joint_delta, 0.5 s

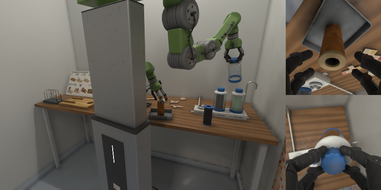R joints 18 8 80 40 133 130 -160, 614 -373 397, 39 -13 -91, 5 -99 16, 19, tips 19 -17 145, 18 18 145, -18 20 146, -18 -19 145. L joints -33 -30 18 124 34 -107 -56, 344 31 135, 33 -20 -92, 53 85 0, 72, tips 18 44 146, 18 -44 146, -18 -43 146, -18 43 146. Torso joints 842. Base. Camera -565 -456 482, 78 55 -29, 57 -82 -3

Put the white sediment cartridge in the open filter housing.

R500499501501500500500485t499525487i504463478m504460476r504539476 L605463593520595322660501t500501500i500500500m500499500r500500500
